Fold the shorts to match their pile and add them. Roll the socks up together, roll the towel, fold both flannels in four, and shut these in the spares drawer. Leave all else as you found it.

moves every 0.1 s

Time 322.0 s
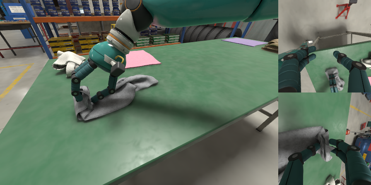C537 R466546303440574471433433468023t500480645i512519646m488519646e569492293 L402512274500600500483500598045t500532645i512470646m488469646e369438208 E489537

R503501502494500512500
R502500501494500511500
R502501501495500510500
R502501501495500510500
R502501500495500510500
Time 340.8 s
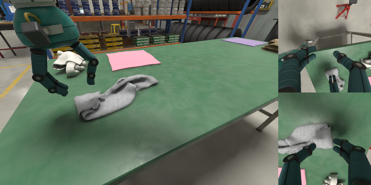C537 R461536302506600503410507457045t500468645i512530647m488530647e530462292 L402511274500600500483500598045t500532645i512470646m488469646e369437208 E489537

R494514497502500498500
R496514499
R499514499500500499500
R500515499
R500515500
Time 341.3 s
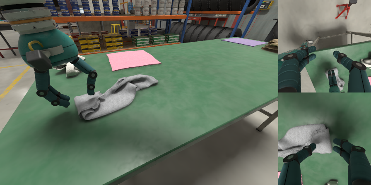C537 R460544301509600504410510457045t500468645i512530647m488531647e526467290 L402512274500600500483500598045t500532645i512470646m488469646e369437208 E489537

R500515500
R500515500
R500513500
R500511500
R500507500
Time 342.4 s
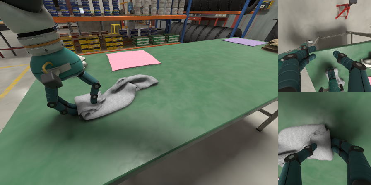C537 R460552301510599505411511457037t500472645i512526647m488526647e525472289 L402512274500600500483500598045t500532645i512470646m488469646e369438208 E489537

R503501502500500499500t500505500i500494500m500494500
R503501502501501498500t500505500i500494500m500494500
R502500501t500505500i500494500m500494500
R502500501501500498500t500504501i500494500m500494500
R503501501501499498500t500505500i500494499m500494499e497496498
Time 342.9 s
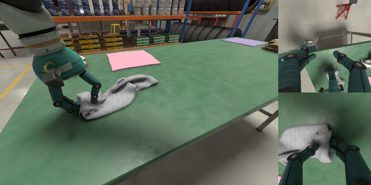C537 R462552302513599506411515457024t500478646i512518647m488519647e524472289 L402512274500600500483500598045t500532645i512470646m488469646e369438208 E489537

R503501501501500498500t500505500i500494500m500494500
R502501501501500497500t500505500i500494500m500494500
R502501501502500496500t500505500i500495500m500495500
R502500502502500496500t500505500i500494500m500494500
R502501501502500496500t500505500i500494500m500494500
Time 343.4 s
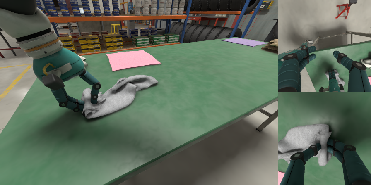C537 R463552303520598509412522458010t500484646i512511647m488511647e521471287 L402512274500600500483500598045t500532645i512470646m488469646e369438208 E489537

R502501501502500496500t500505500i500494500m500494500
Rt500506500i500494500m500494500
Rt500506499i500493499m500493499
Rt500501499i500492499m500492499
Ri500492498m500491498
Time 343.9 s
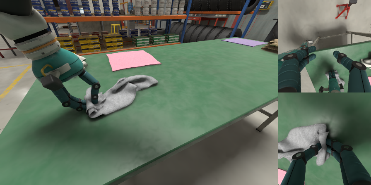C537 R464552303523597511413525458006t500484647i512507648m488507648e519471286 L402512274500600500483500598045t500532645i512470646m488469646e369438208 E489537

Rt500513495i500490495m500490495
Rt500523490i500485492m500485492
Rt500530486i500481489m500481489
Rt500528486
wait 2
R500498500498500504500
R501496500496500508500
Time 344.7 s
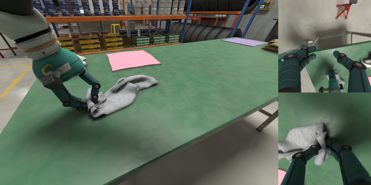C537 R464551303521597510412523458003t500486646i512505647m488506648e521471287 L402512274500600500483500598045t500532645i512470646m488469646e369438208 E489537

R503495501496500509500
R503495502495500510500
R503495502494500511500
R503495502494500511500
R504494502494500511500
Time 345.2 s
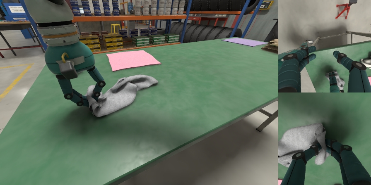C537 R465549304501600501410501457003t500486646i512505647m488507648e535470293 L402512274500600500483500598045t500532645i512470646m488469646e369438208 E489537

R504495502494500512500
R504495502494500513500
R504496502493500513500e530506506
R504496502493500513500e529507504
R505497502493500513500e529511503
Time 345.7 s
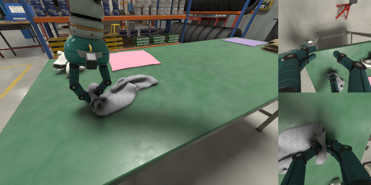C537 R466546304477597489413475458003t500486646i512506647m488507648e551474296 L402512274500600500483500598045t500532645i512470646m488469646e369438208 E489537

R505497502493500514500e529513501
R505498502493500514500
R506496503493500514500
R506498503492500514500
R506498503493500514500
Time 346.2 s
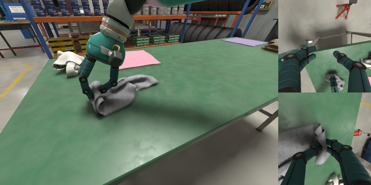C537 R469544306453585477423448463003t500487646i512506648m488507648e566482296 L402512274500600500483500598045t500532645i512470646m488469646e369438208 E489537

R507499503493500513500
R506499503493500513500
R506500504493501513500
R507501503494501513500
R507502503494500513500
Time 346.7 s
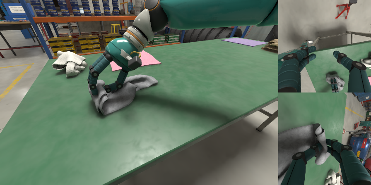C537 R472543307434568469439426471003t500487646i512507648m488508648e576494291 L402512274500600500483500598045t500532645i512470646m488469646e369438208 E489537

R507503503494500512500
R506504503494500511500
R506504503495500511500
R506504503495500511500
R506505503495500509500
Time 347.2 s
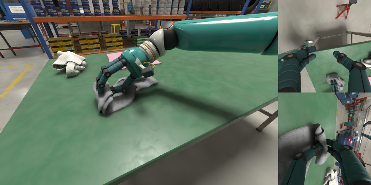C537 R476544309421548462456413479003t500488645i512507648m488508648e579505285 L402512274500600500483500598045t500532645i512470646m488469646e369438208 E489537

R505504503496500508500e500511494
R503502501497500505500e500505497
R501501500
R500500500
hold
Rt500524488m500479489
R501499501t500515492i500489493m500488492
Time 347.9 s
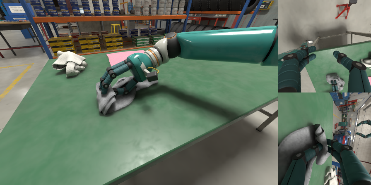C537 R477545310418541461463409483003t500488645i512507648m488508648e579508283 L402512274500600500483500598045t500532645i512470646m488469646e369438208 E489537

R502498501t500497498i500508498m500506497
R502498501t500483500i500516498m500516498
R503498501t500480501i500520499m500520499
R503497502t500482501i500519500m500519500
R503498502t500493500i500510500m500510500
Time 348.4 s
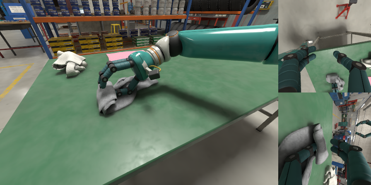C537 R479544310418541461463409483038t500471645i512526646m488526646e580507283 L402512274500600500483500598045t500532645i512470646m488469646e369438208 E489537

R502498501t500499500i500504500m500503500
R502498501
hold
hold
R500500500
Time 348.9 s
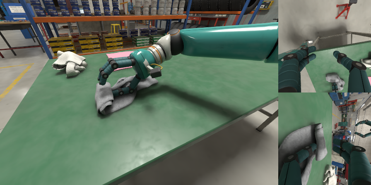C537 R479543311418541461463409483043t500470645i512529646m488529646e581507283 L402512274500600500483500598045t500532645i512470646m488469646e369438208 E489537

hold
hold
R506499503501500498500
R512498506502500496500
R515497507503500495500
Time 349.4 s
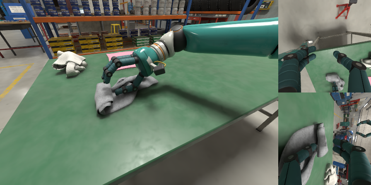C537 R483543312419545462460411481043t500470645i512529646m488529646e582505284 L402512274500600500483500598045t500532645i512470646m488469646e369438208 E489537

R515497507503500495500
R512496506503500494500
R509496505503500493500
R505494502504500491500
R502492500505500489500e502476509
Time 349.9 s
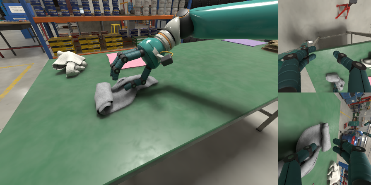C537 R488540315427558465447419475043t500470645i512529646m488529646e586498286 L402512274500600500483500598045t500532645i512470646m488469646e369438208 E489537

R499490500507499487500
R499489500507499486500
R499489499507500485500
R499487500507500485500
R499487500507500485500
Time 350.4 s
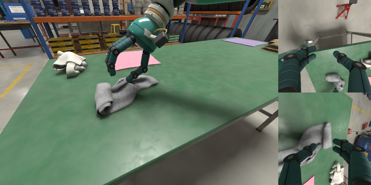C537 R488535315446580474428440466043t500470645i512529646m488529646e584483292 L402512274500600500483500598045t500532645i512470646m488469646e369438208 E489537

R498489499508500485500
R497490498508500485500
R496492498507500485500
R494493498507500486500
R491493496507500486500e473478506
